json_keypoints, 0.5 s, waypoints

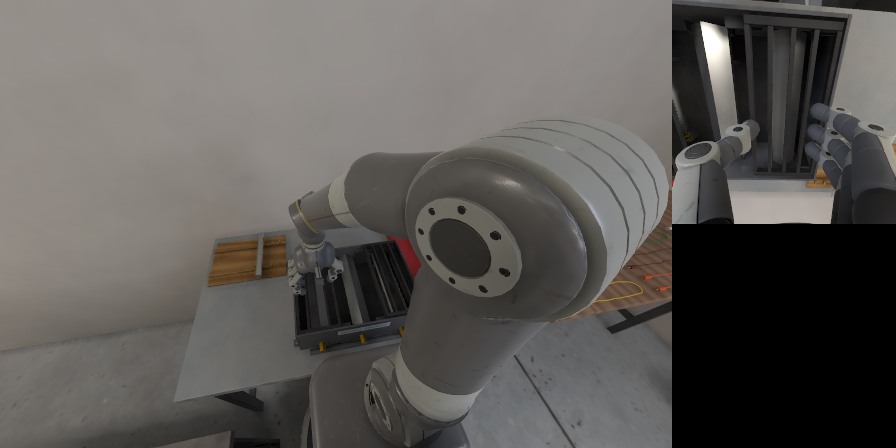R 388 141 166, 0 3 -100, 0 100 3, 66, tips 0 -46 176, 30 44 178, 0 44 178, -30 44 178. Base. Camera 20 143 788, 68 -12 -72, -18 -98 0
{"arm": {"points": [387.6, 137.4, 285.9, 387.8, 97.4, 164.8, 387.8, 183.7, 167.1], "thumb": [0.0, -46.0, 176.0], "index": [30.3, 43.6, 178.2], "middle": [0.0, 43.6, 178.1], "ring": [-30.3, 43.7, 178.3]}, "base": [0.0, 0.0, 0.000]}

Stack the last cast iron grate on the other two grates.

{"arm": {"points": [387.8, 140.5, 281.6, 388.2, 101.9, 160.2, 388.1, 187.8, 163.3], "thumb": [0.0, -46.0, 176.1], "index": [30.3, 43.2, 178.1], "middle": [0.0, 43.2, 178.0], "ring": [-30.3, 43.3, 178.2]}, "base": [-0.1, 0.0, 0.000]}
